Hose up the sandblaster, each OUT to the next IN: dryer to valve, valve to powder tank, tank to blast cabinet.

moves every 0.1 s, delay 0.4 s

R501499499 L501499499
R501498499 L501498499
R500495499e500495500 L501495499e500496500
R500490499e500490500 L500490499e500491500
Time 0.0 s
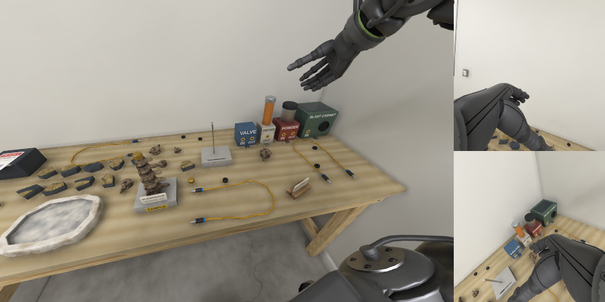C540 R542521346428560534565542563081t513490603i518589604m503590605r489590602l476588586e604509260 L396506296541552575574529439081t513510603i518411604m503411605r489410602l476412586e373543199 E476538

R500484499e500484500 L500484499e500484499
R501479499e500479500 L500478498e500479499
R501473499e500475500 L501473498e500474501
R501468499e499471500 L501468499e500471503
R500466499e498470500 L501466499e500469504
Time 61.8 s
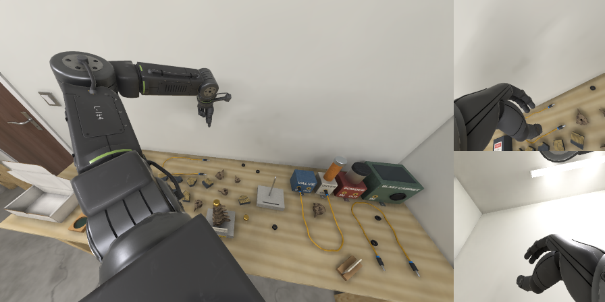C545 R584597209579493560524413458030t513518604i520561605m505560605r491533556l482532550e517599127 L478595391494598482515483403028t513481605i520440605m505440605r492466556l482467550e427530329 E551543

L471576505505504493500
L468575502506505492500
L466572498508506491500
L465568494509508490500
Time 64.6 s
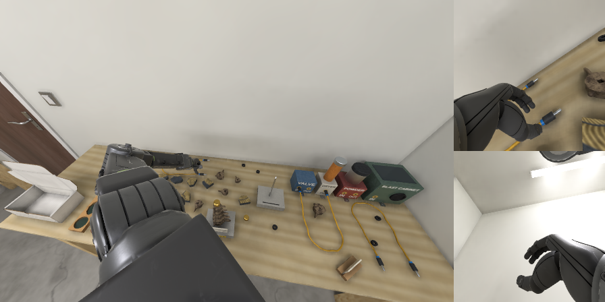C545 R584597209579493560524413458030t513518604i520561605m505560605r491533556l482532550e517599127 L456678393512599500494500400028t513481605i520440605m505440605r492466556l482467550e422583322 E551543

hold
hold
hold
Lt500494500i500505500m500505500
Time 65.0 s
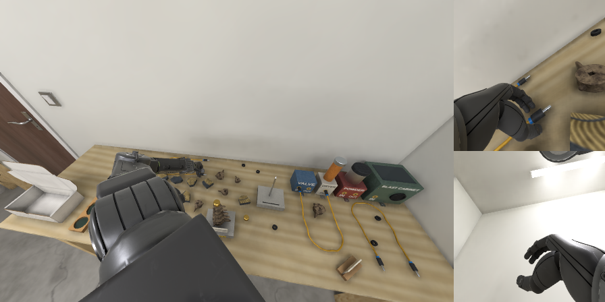C545 R584597209579493560524413458030t513518604i520561605m505560605r491533556l482532550e517599127 L458684392512599499492500400028t513481605i520440605m505440605r492466556l482467550e426590321 E551543

hold
Lt500494500i500505500
Lt500495500i500505500m500504500
Lt500495500i500505500m500504500
Lt500495500i500505500m500504501
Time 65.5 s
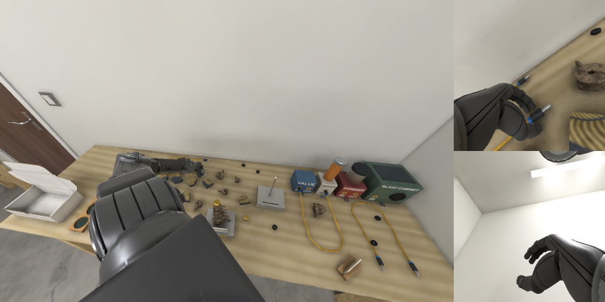C545 R584597209579493560524413458030t513518604i520561605m505560605r491533556l482532550e517599127 L458685393512599500492501400024t513479605i520442605m505441605r492466556l482467550e426590321 E551543

Lt500499500i499502500m500504501
Li499500499m500505500
Lt500500499m500505500
Lm500506500
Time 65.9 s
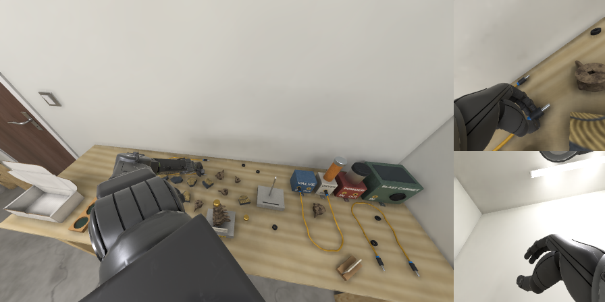C545 R584597209579493560524413458030t513518604i520561605m505560605r491533556l482532550e517599127 L458685393512599500492501400014t513473605i521448606m506446605r492466556l482467550e426590321 E551543

Lt500493498i500503500m500501499
Lt501487496i500505499m499503498r500500498l500500498
Lt501482494i499508498m499505497l501500498
Lm499507497r500500497
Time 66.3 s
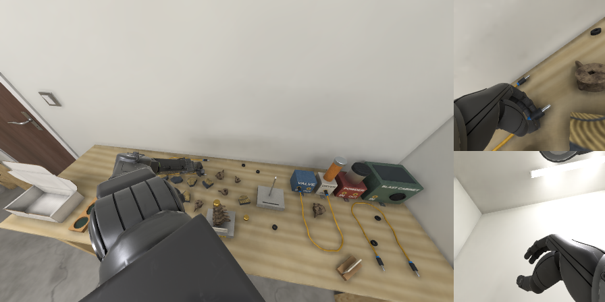C545 R584597209579493560524413458030t513518604i520561605m505560605r491533556l482532550e517599127 L458684393512599500492501400012t513474605i520448605m506450605r492466556l482467550e426590321 E551543

L499495500500499500500t501485495l501500498
L498485502500498500500r500500498
L498470504499495501500t502485495r500500498l500500498
L500454507498492503500
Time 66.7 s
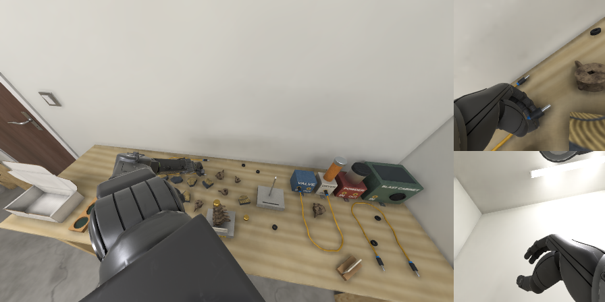C545 R584597209579493560524413458030t513518604i520561605m505560605r491533556l482532550e517599127 L458685393512599500492501400009t513471604i520449605m505450605r492466554l482467549e426590321 E551543

L505441508498487504500i499508497r500500498l500500498
L510432509498483506500
L513427507500479507500r500500498l500500498
L515426506501476507500
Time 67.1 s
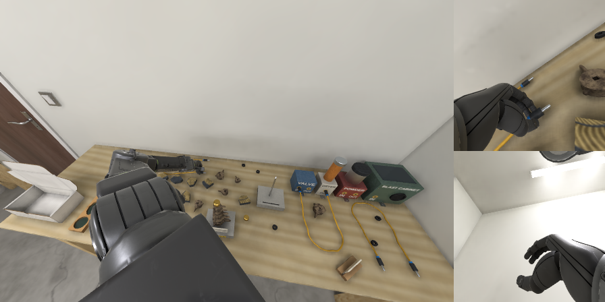C545 R584597209579493560524413458030t513518604i520561605m505560605r491533556l482532550e517599127 L458680393512599500495500400009t512471604i520449605m505450605r492466552l483467547e425587321 E551543

L516425504504474506500
L516426503507474504500r499499499l500499499e519435517
L514425503510474501500
L511425503512474499500
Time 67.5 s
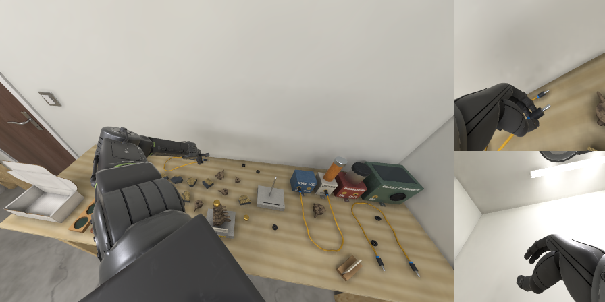C545 R584597209579493560524413457030t513518604i520561605m505560605r491533556l482532550e517599127 L460659397506600500514499401009t512471604i520449605m505450605r492467550l482467545e422571327 E551543

L508424504514475496500
L506424504516477495500t502486496r500499499l500499499
L505422504518479493500e505455491
L504420503518482492500e503455487
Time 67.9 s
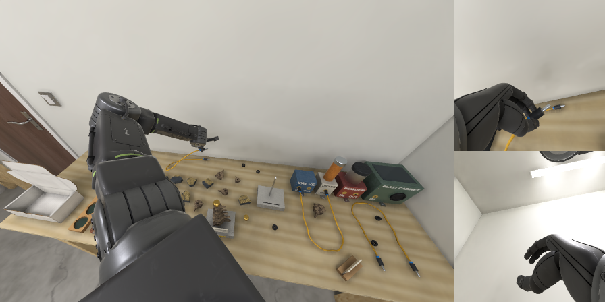C545 R584597209579493560524413458030t513518604i520561605m505560605r491533556l482532550e517599127 L464636398501600509540507409009t512471604i520449605m505450605r491466548l482466544e427551333 E551543

L504418501518485491500e500455482
L503417499518488490500e496456477
L503416496517491490500e493458473
L502416494516493490500e491461470
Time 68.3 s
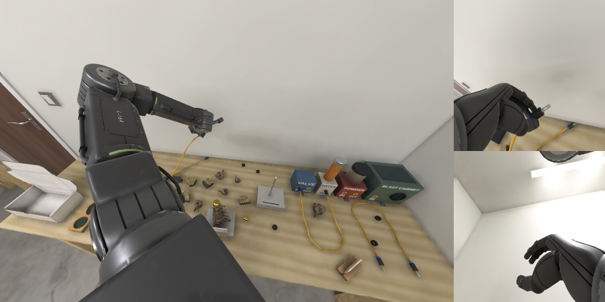C545 R584597209579493560524413458030t513518604i520561605m505560605r491533556l482532550e517599127 L467613400503597526562519424009t512472605i520449605m505450605r491465548l482465543e430536332 E551543

L502416492516495490500e489464467
L502416489516497490500e487468465
L502416486516499490500e486471462
L502417483515500490500e485475461
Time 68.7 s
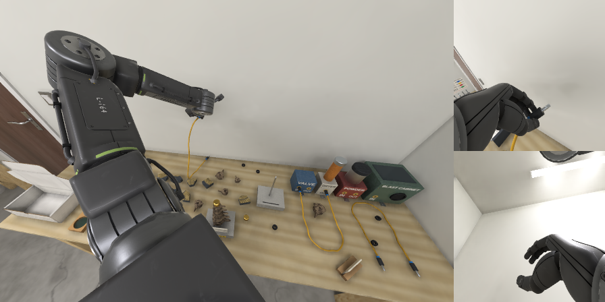C545 R584597209579493560524413458030t513518604i520561605m505560605r491533556l482532550e517599127 L468587401509589545573525436009t513472605i520449605m505450605r491465547l482465543e429522326 E551543

L502418479515501491500e484479459
L502419476516502491500e483483459
L502420472516504491500t502485495i498509497r500499499e482487458
L502422469517505491500
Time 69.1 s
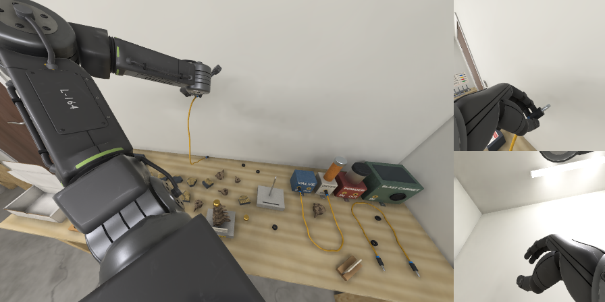C545 R584597209579493560524413458030t513518604i520561605m505560605r491533556l482532550e517599127 L469561399517579559578526443009t513472605i520449605m505450605r491465547l482465543e426511315 E551543

L503424467518507491500e474507467
L503426465519508490500e473514471
L503427465520509490500
L502428464520510490500e474524483
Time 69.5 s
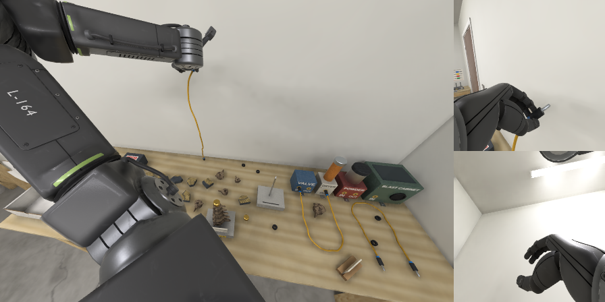C545 R584597209579493560524413458030t513518604i520561605m505560605r491533556l482532550e517599127 L470535392526566571579528446009t513472605i520449605m505450605r492464547l482465543e420505302 E551543

L503430463521511491500e477525487
L503430463522511491500e480523489
L503432463523511492500e485517489
L503434464523510493500e488518497
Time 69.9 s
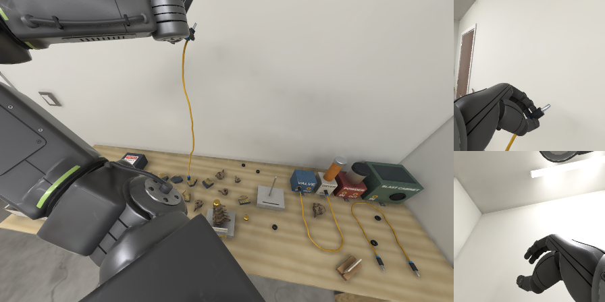C545 R584597209579493560524413457030t513518604i520561605m505560605r491533556l482532550e517599127 L471511382538547580578530445009t513472605i520449605m505450605r492464547l482465543e413507292 E551543

L503440465521509495500e491518505
L502447469519507496500
L501455474516505497500
L501464479513504497500
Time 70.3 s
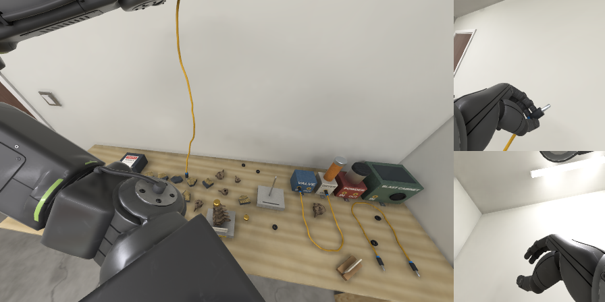C545 R584597209579493560524413458030t513518604i520561605m505560605r491533556l482532550e517599127 L472489370551524583574536444009t513472605i520449605m505451605r492464547l482465543e406514288 E551543

L502474484509503498500
L502484490506502499500
hold
hold
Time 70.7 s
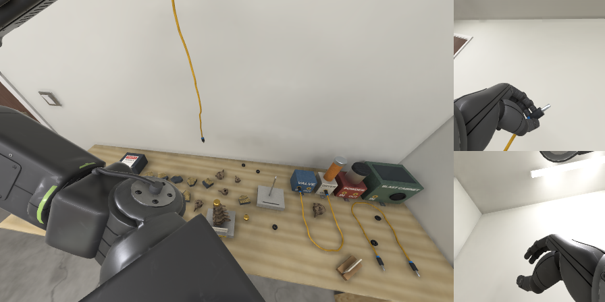C545 R584596209579493560524413458030t513518604i520561605m505560605r491533556l482532550e517599127 L472471361558505581572544446009t513472605i520449605m505451605r492464547l482465543e404518289 E551543

hold
hold
hold
hold
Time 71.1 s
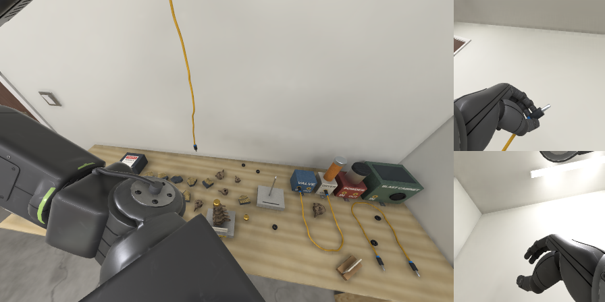C545 R584597209579493560524413457030t513518604i520561605m505560605r491533556l482532550e517599127 L473466358560499580571546447009t513472605i520449605m505451605r492464547l482465543e404518289 E551543

L502500499
L502501500
hold
hold
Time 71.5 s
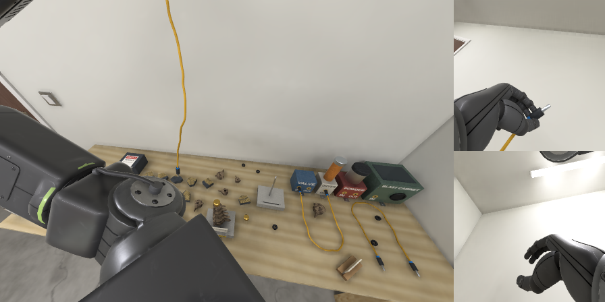C545 R584597209579493560524413458030t513518604i520561605m505560605r491533556l482532550e517599127 L473466358560499580571546448009t513472605i520449605m505451605r492464547l482465543e404518289 E551543

hold
hold
hold
Lm500505498 B502496500
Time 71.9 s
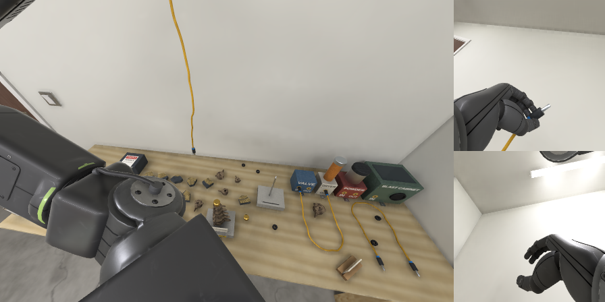C545 R584597209579493560524413458030t513518604i520561605m505560605r491533556l482532550e517599127 L473466358560499580571546448009t513472605i520449605m505451605r492464547l482465543e404518289 E551543

B505489501
B509480502
B513471504
B517463504
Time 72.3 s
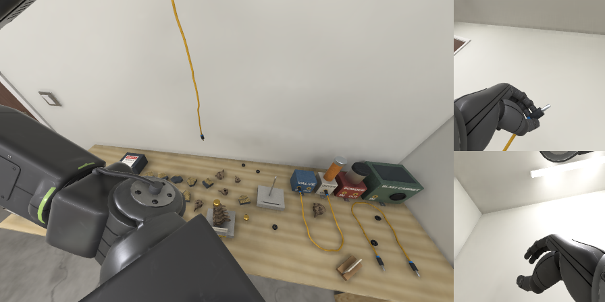C545 R584597209579493560524413458030t513518604i520561605m505560605r491533556l482532550e517599127 L473466358560499580571546448009t513472605i520449605m505451605r492464547l482465543e404518289 E551543

B521456505
B524451506
B526446507
B527441507
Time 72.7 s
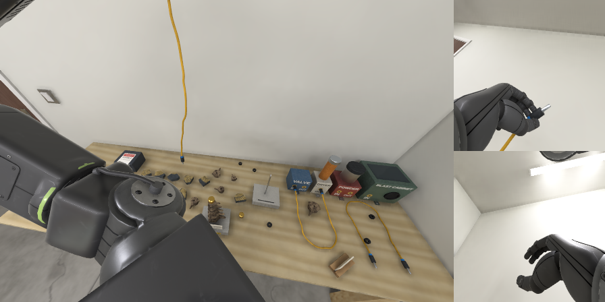C545 R585596208579493560524413458030t513518604i520561605m505560605r491533556l482532550e517599127 L473467358560499580571546447009t513472605i520449605m505450605r492464547l482465543e404518290 E551543

B529438507
B530436507
B530435507
B530435507
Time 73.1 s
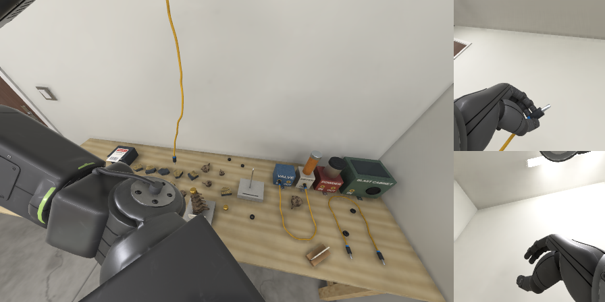C545 R584596209579493560524413458030t513518604i520561605m505560605r491533556l482532550e514599128 L473467358560499580571546447009t513472605i520449605m505450605r492464547l482465543e402518291 E551543

B530436508
B529438507
Lt501486495i498510496 B527442507
B525447506
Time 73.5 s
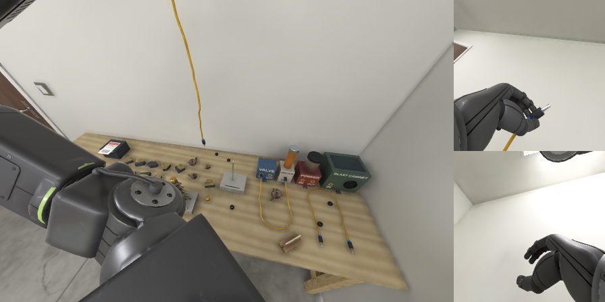C545 R584597209579493560524413458030t513518604i520561605m505560605r491533556l482532550e514599129 L473466358560499580571546448009t513472605i520449605m505450605r492464547l482465543e401518291 E551543

B523452506
B520459505
B516466504
B512473503
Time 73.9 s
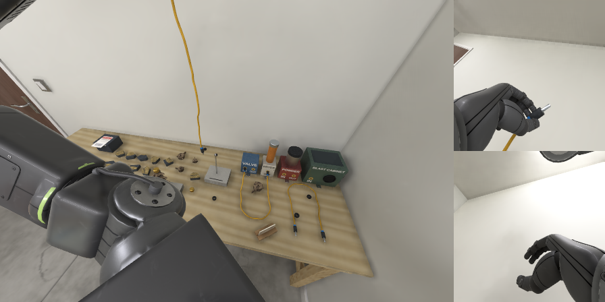C545 R584597209579493560525413457030t513518604i520561605m505560605r491533556l482532550e513599129 L473466358560499580571547448009t513472605i519450605m505450605r492464547l482465543e401518291 E550543

B508481502
B505490501
hold
hold
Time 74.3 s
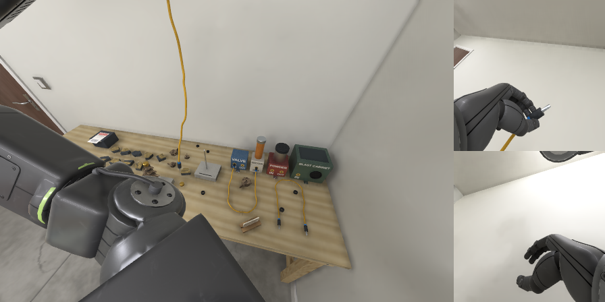C545 R583597209579493560525413457030t513518604i520561605m505560605r491533556l482532550e514599128 L473466358560499580571547448009t512472605i519450605m505451605r492464547l482465543e401518291 E550543

hold
hold
hold
hold
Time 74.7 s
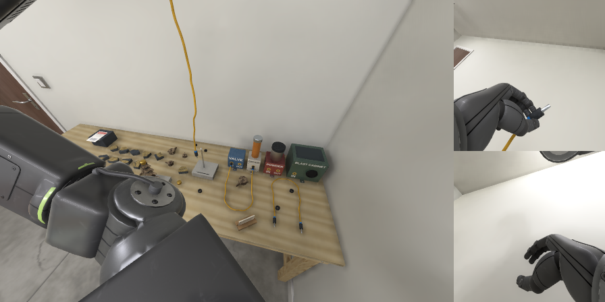C545 R583597209579493560524413457030t513518604i520561605m505560605r491533556l482532550e517599128 L473466358560499580571547448009t512472605i519450605m505451605r492464547l482465543e403518290 E550543

hold
R501504500e500504500 L501503500e500503500
R500509500e500510500 L500510501e500510500
R500518500e500518500 L500518500e500518500
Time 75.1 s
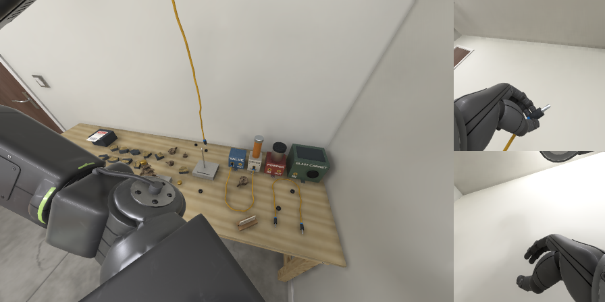C545 R584596209579493560524413458030t513518604i520561605m505560605r491533556l482532550e517599127 L473467358560499580571546447009t512472605i519450605m505451605r492464547l482465543e404518289 E551543

R501526500e500525500 L501525500e499525500
R501533500e501529501 L502532499e498531501
R501535500e501530501 L502534499e498532501
R501531500e501529500 L502531500e499530501
